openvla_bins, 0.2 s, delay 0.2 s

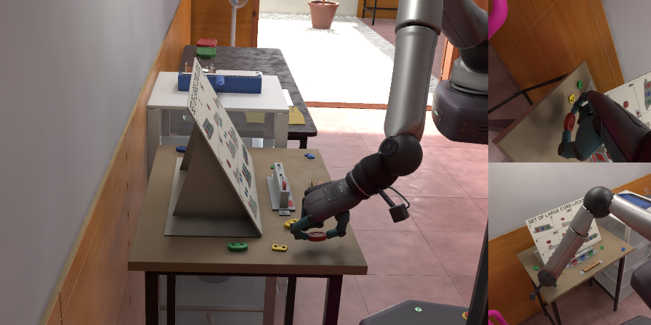R 138 146 1214, -14 70 70, -97 4 -23, 21, tips 17 22 106, 17 71 108, 7 44 66, -10 42 59, -21 41 54. Base. Camera 1373, 4 -93 -37

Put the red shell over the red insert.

126 121 132 111 140 144 46 128 128 128 128 128 128 128 128 128 128 128 128 128 128 128 128 128 128
